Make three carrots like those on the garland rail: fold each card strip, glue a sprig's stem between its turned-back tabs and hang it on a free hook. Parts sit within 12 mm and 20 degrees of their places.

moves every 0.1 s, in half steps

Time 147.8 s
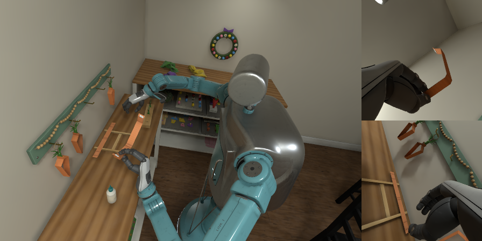C538 R456664463472595512416482450031t515524624i521570625m504571625e543639516 L468636362411473537464591480000t516458623i522448623m505447623e533646279

R527510612485536480500t500498500i500501500m499500500 L476552598465482495500
R533514611485536482500t500502500i500498500m500499500 L476554598463482494500
R537518608485534482500t500500501m500498500 L476552598463482494500e462528559
R540520606485534482500t500501500i500499500m500499500 L477552599465482495500e461526566
R544524604487534484500t500505499i500497500m500498500 L477552599465482495500e465528571
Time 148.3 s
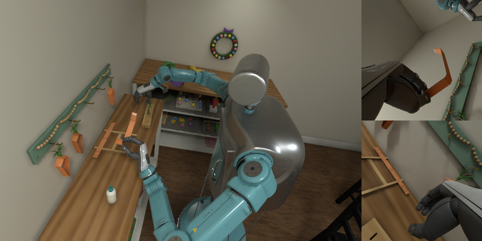C538 R467669494493600503402493484029t515525624i521569625m504569625e559633525 L461651390404488527475579445000t516458623i522448623m505447623e523654294

R547530596489534485500t500501500i500501500m500500501 L477550596465484495500e470530574
R536542571491524489500t500504500i500498500m500499500 L479544586469486495500e476524569
R522552542495514494500t500498501i500501500 L484536569475488494500e480518560
R510538517498506496500 L490522539485492497500
L496508512494496498500
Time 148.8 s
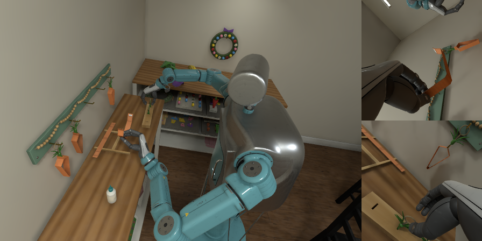C538 R474679507500600498400500499027t515526625i521568625m504568625e568631528 L457661407402496518483566427000t516458623i522448623m505447623e517660310

L498500499
hold
Ri500499500
R498510499
R498522499
R500536500
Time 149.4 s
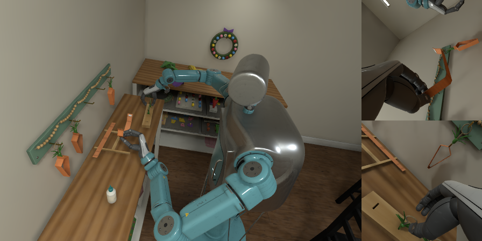C538 R474680507500600498400500499027t515526625i521568625m504568625e568631528 L457661407402496518484566427000t516458623i522448623m505447623e517660310

R500542500
R500544497
R500546497
R500542497
R501538498
